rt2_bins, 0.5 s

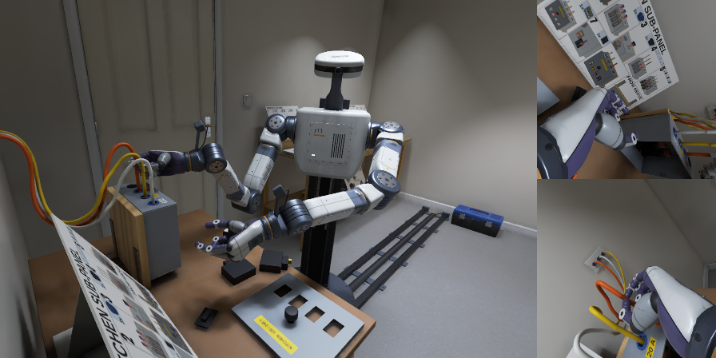R 650 -483 285, 95 -28 -10, -29 -96 0, 0, tips 17 37 106, 19 53 108, 7 45 62, -10 43 56, -22 42 51. L 709 -251 160, -4 -100 -4, -92 2 39, 26, tips 15 -19 125, 15 -75 125, 6 -43 74, -10 -40 66, -22 -39 59. Base. Camera 1222 20 497, -92 -22 -32, -25 97 4

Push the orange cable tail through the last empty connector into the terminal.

0 127 128 105 140 170 130 255 128 128 128 128 128 128 128 128 128 128 128 128 128 128 128 128 128 128 128 128 128 186 128 128 128 128 128 128 128 128 128 128 128 128 128 128 128 128 128 128
